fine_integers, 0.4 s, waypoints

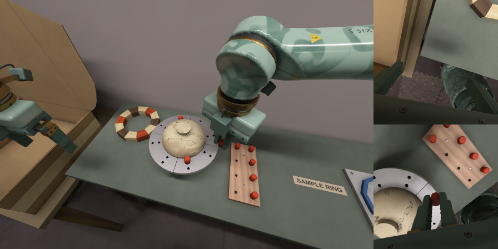R 456 -46 135, -1 0 -100, -61 -79 1, 14. L 379 370 149, 0 0 -100, 0 -100 0, 110. Base. Camera 248 12 431, 65 10 -76, 15 -99 0
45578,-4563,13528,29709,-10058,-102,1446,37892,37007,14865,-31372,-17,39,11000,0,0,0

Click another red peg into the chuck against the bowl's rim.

43054,4761,16928,30295,-8344,-179,45,37883,37024,14871,-31396,-18,30,11000,18,8,1
